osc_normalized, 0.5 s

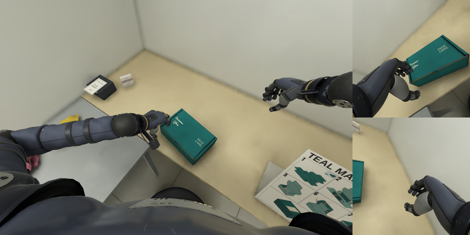R 470 -279 313, 5 1 -100, 98 21 5, 29, tips 15 25 124, 21 69 125, 4 69 125, -13 70 122, -28 71 110. L 399 108 152, 6 -4 -100, -83 55 -7, 57, tips 15 -10 124, 21 -83 125, 4 -83 125, -12 -83 122, -27 -85 109. Base. Head 7 58. Camera 118 8 720, 53 7 -85, 12 -99 0

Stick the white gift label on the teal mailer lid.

[0.003, 0.003, 0.000, 0.000, 0.000, 0.000, 0.39, 0.000, 0.000, 0.000, 0.000, 0.000, 0.000, 0.000, 0.000, 0.000, 0.000, 0.000, 0.000, 0.000, 0.000, 0.000, -0.005, 0.002, 0.000, 0.000, 0.000, 0.000, -0.19, 0.000, 0.000, 0.000, 0.000, 0.000, 0.000, 0.000, 0.000, 0.000, 0.000, 0.000, 0.000, 0.000, 0.000, 0.000, 0.092, 0.012, 0.422, 0.000, 0.000]
